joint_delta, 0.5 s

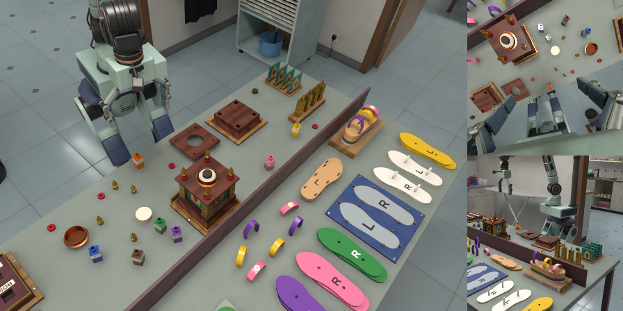R joints 26 11 14 100 -3 69 -12, 459 -109 1103, 0 0 -100, 0 -100 0, 138. Torso joints 354. Base. Camera 1136 -357 1746, -50 43 -75, 60 80 6

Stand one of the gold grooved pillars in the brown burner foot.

R500499500501500500500500 B502578551
